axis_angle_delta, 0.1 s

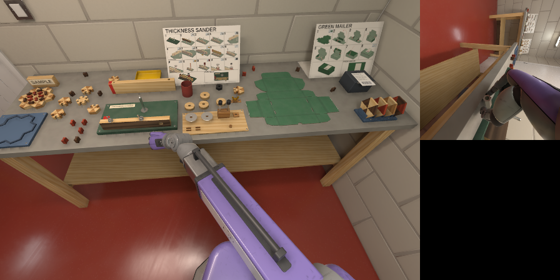R 462 587 14, 70 32 -64, -49 87 -10, 13, tips 15 25 122, 15 70 123, 6 36 87, -9 31 79, -18 32 70. Base. Camera 26 198 729, 57 20 -80, 33 -94 0

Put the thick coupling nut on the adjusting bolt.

position: 0.0 0.0 0.0; rotation: -0.68 -0.43 -0.60 0.3; gripper: 1.3; thumb: 0.0 0.0 0.0; index: -0.1 0.0 0.0; middle: 0.0 0.0 0.1; ring: 0.0 0.1 -0.1; little: 0.1 0.0 0.0
